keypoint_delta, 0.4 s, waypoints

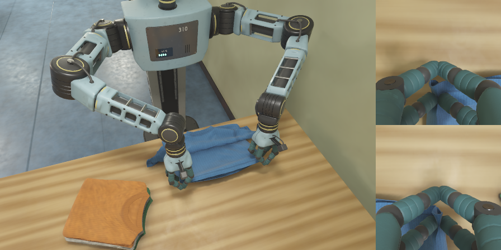R -15 672 269, 10 95 -31, -95 0 -30, 0, tips 19 -3 131, 19 6 133, -19 8 132, -19 -7 132. L 278 671 357, 10 95 -31, -95 0 -30, 0, tips 19 4 131, 19 -5 133, -19 -8 129, -19 7 128. Base. Camera 1567, 1 80 60, 100 -1 0

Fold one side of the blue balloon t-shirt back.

R489451527507494487507495487t500527481i500458465m500458466r500542466 L493451528500495485500496485t500473481i500541465m500532477r500469478 B500500500
